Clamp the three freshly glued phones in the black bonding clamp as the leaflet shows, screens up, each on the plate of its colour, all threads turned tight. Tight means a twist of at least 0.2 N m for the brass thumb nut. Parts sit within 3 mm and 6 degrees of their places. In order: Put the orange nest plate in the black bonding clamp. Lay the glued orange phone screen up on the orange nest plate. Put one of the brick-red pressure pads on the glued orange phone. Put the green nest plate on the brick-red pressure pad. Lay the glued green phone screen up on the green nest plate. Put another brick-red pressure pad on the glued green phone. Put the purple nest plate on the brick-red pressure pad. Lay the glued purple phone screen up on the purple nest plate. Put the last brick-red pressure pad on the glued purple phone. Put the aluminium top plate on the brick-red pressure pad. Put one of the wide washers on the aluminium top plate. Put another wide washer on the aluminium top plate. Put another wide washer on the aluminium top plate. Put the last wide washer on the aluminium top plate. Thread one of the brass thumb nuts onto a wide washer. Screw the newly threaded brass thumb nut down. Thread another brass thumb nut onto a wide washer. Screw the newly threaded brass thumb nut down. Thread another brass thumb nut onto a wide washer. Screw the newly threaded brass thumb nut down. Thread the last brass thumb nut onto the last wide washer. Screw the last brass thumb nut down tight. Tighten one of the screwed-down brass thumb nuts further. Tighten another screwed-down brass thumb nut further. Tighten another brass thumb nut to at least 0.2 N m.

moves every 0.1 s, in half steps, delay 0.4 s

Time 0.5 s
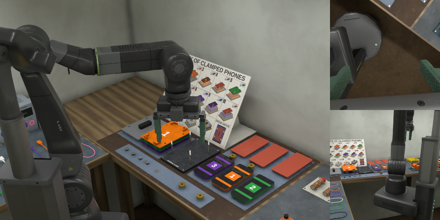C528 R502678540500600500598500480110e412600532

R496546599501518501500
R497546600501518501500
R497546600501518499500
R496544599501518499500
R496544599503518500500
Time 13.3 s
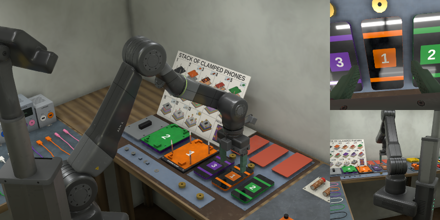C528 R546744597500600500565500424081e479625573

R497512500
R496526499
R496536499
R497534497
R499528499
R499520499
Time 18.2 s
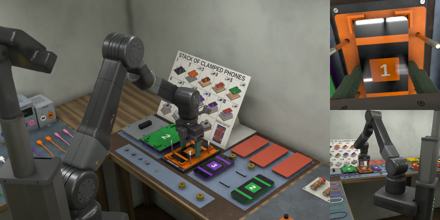C528 R510755639500600500565500424071e462630596

hold
R499480499
R499458499
R499432499
R501420499
R517428492
R538450482
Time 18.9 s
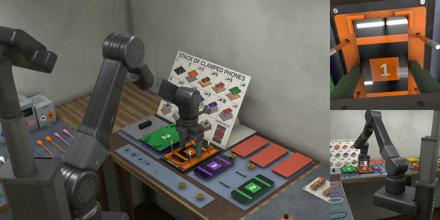C528 R510752639500600500565500424079e461628594

R565474470
R585490462
R598498457
R601498457
R600500456
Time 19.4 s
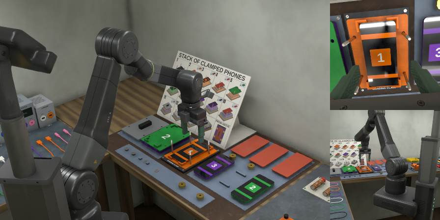C528 R514737638500600500565500424079e459622588

R600498456
R600498456
R601498457
R598500457
R598498457
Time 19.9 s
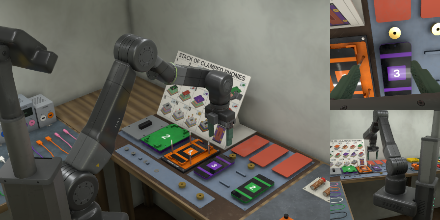C528 R540736627499600500565500424079e473629585

R600498456
R600498456
R594500459
R582506464
R561526474
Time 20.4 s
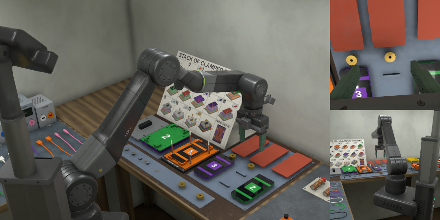C528 R568736616499600500565500424079e490640582

R536542485
R514544492
R503534497
R499518499
R497504500
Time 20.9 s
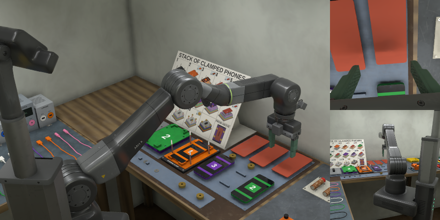C528 R591738607499600500565500424079e505658579

hold
hold
hold
hold
R506504506
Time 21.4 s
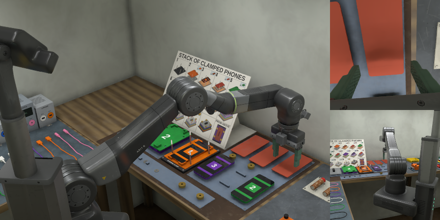C528 R593746606500600500565500424079e508663580

R515512513
R513528510
R503538503
R499536499
R499528499
R499516499
hold
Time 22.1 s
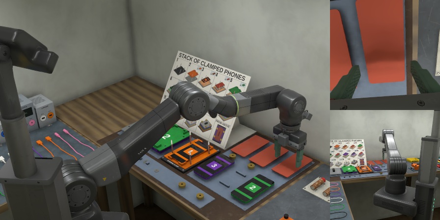C528 R596749608500600500565500424079e510669581

hold
R497498497500498500481
hold
hold
R497496500
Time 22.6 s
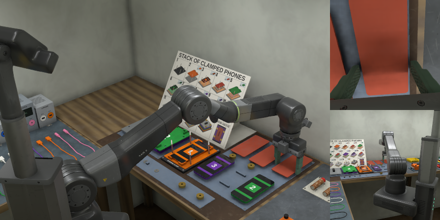C528 R596756608500600500565500424079e511672582

hold
hold
hold
hold
R499478499
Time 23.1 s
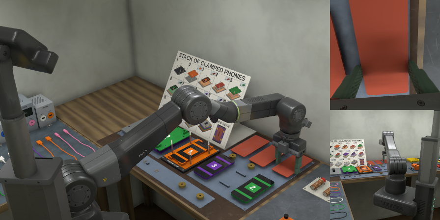C528 R596756608500600500565500424071e511672582

R499456499
R497430497
R493420498
R480424503
R462444509
R433468518
R411486526
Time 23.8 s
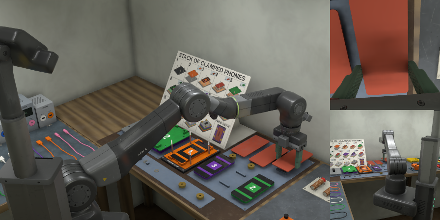C528 R596745608500600500565500424071e509666581

R396496528
R394498528500502500500
R394498528
R394496531
R392496530
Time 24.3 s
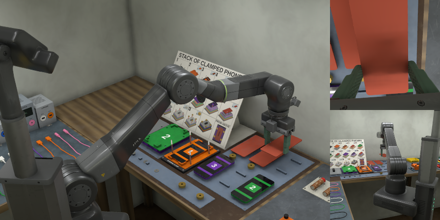C528 R580736613500600500565500424071e496646582

R392498530
R394498528
R395498530
R392496530
R392498530
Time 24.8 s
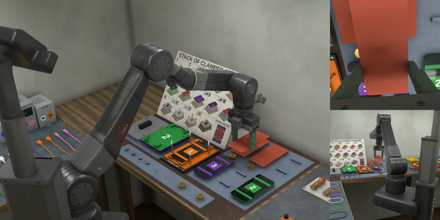C528 R552736621500600500565500424071e478631583

R394498531
R398498530
R409502524
R426510519
R455532511
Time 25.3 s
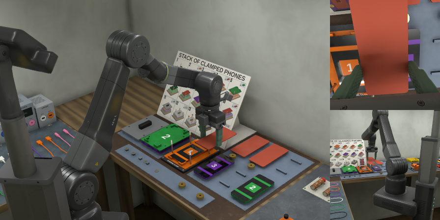C528 R523736629500600500565500424071e462622585

R479548504
R494550500
R499536499
R499518499
R497504497
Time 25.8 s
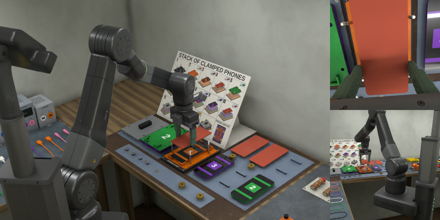C528 R505739634500600500565500424071e454620587

hold
hold
R500512500
R500526500
R500528500
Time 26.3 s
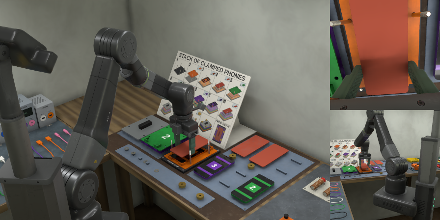C528 R504748635500600500565500424071e457623590

R499520499500500500510
R497510497500500500508
hold
hold
hold
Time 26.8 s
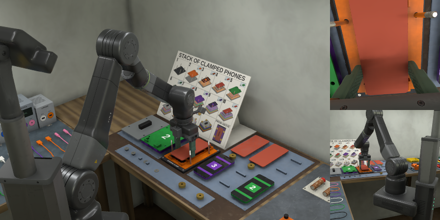C528 R505752635500600500565500424071e458625593

hold
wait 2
R499480499
R499460499
R499438499
R499428501501500499514
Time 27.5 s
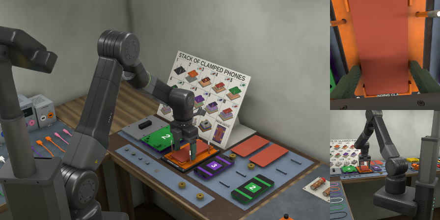C528 R504754635500600500565500424079e459626593

R496434518
R492450538
R491474565
R488490585
R487500596
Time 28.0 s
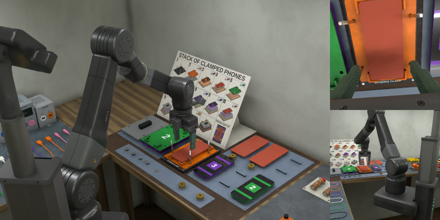C528 R504739636500600501565500424085e454620587

R486500600
R486498600500498500500
R486498595
R489508578
R492516558
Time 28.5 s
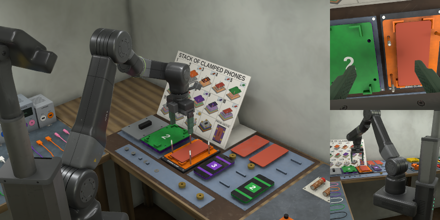C528 R502736659500600500565500424093e453627598

R495522532
R497524511
R499516501
hold
hold
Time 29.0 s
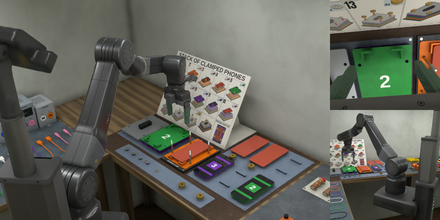C528 R499738677500600499565499424093e452636609

hold
R499512499
R500526497
R500536497
R497536497
R497530497
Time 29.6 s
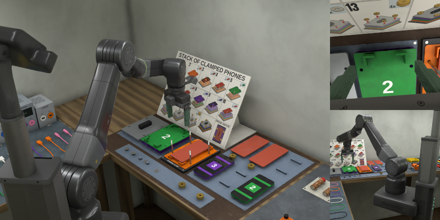C528 R499741678500600500565500424093e453639611

R499522499
hold
R499502499
R499498499500500500479
hold
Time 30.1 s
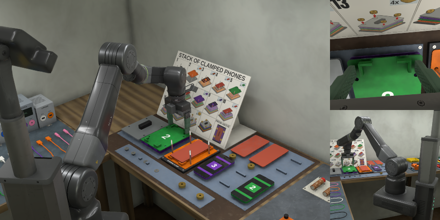C528 R499750678500600500565500424093e454642613

hold
hold
hold
hold
hold
hold
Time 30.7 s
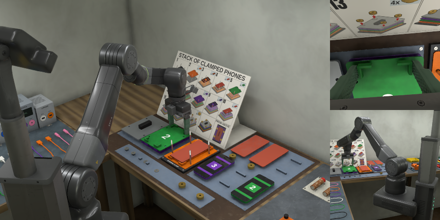C528 R500751678500600500565500424082e454643614

R499480499
R499460499
R499438496
R502430493
R514438480
R529458464
R546478444
R556492429
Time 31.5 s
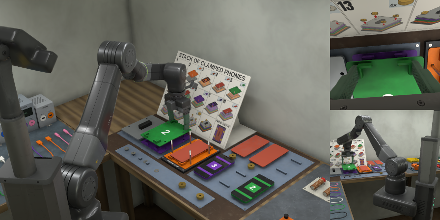C528 R500744678500600500565500424082e453640611

R563496422
R563498422
R555498433
R543500447
R525508465
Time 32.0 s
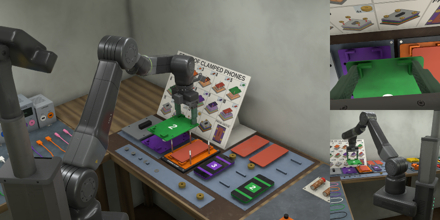C528 R511735665500600500565500424082e459632601

R512514480
R503512492
hold
hold
hold
